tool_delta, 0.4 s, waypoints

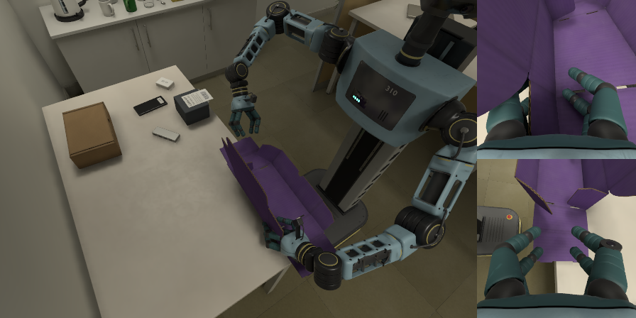R 55 738 675, 20 70 -69, -84 -23 -48, 44, tips 19 -30 131, 19 30 131, -19 30 131, -19 -30 131. L 135 787 315, -47 53 70, 88 21 43, 38, tips 19 25 131, 19 -29 132, -19 -25 131, -19 17 129. Base. Camera 1618, 2 80 59, 100 -3 0

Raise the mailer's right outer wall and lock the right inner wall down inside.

R444430482489518544500t500500500i500500500m500500500r500500500 L491501508501500500485t500500500i500508498m500499500r500529506 B500500500
